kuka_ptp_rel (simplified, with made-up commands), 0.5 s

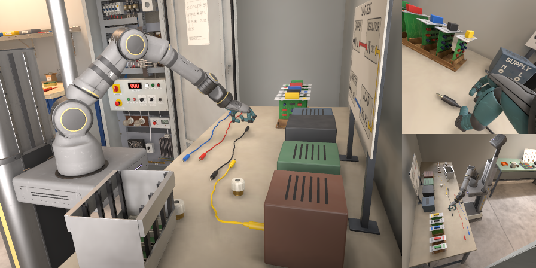R joints -46 39 8 87 -62 26 112, 456 445 39, 3 40 -92, 100 -6 0, 16, tips 14 19 90, 14 60 91, 5 36 62. Torso joints 520. Base. Camera 682 -672 372, -32 90 -31, 95 32 -7

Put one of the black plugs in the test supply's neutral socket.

PTP_REL {A1 -1.21, A2 6.74, A3 0.68, A4 -7.90, A5 0.43, A6 1.22, A7 -1.72}
